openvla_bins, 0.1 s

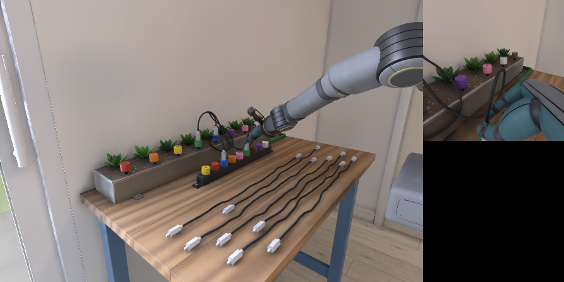R 131 -1 901, -60 57 56, 47 -32 83, 3, tips 14 27 104, 14 50 105, 5 36 58. Base. Camera 354, -1 -95 -30

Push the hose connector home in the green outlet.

128 128 128 128 128 128 50 128 128 128 128 128 128 128 128 128 128 128 128
